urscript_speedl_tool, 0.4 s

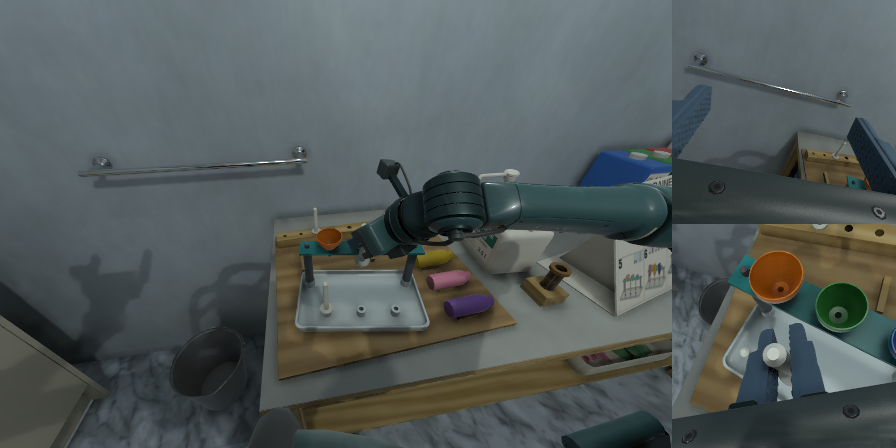R 42 293 349, -45 72 53, 76 -1 65, 11. L -368 -12 135, -10 17 98, 99 -7 11, 110. Base. Head -12 36. Camera 514, 0 59 81, 100 0 0

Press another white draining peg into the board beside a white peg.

speedl(in_tool([-0.166, -0.008, 0.138, 0.07, 0.01, -0.09]), a=5) # right
rq_move(254) # right
speedl(in_tool([0.000, 0.000, 0.000, 0.00, 0.00, 0.00]), a=5) # left
rq_move(0) # left
set_base([0.000, 0.000, 0.000])
set_head([0.00, 0.00])
